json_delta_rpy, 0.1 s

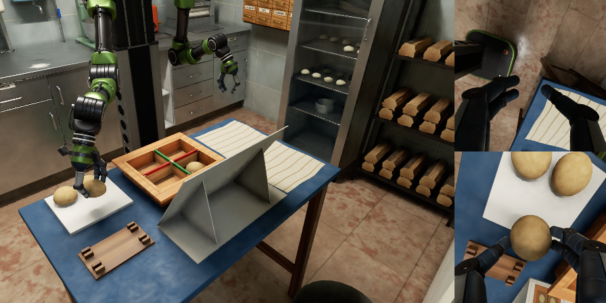R 619 -603 108, -2 2 -100, -55 84 3, 54, tips 0 -35 145, 12 36 146, -12 36 146. L 371 232 129, 0 0 -100, 97 26 0, 32, tips 0 25 146, 12 -24 146, -12 -24 146. Base. Camera 1427 -856 731, -58 61 -54, 70 71 3

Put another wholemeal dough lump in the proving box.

{"right": {"position": {"x": 6.1, "y": 23.7, "z": 0.0}, "rotation": {"roll": 0.2, "pitch": 0.0, "yaw": 0.8}, "grip": 0.30}}
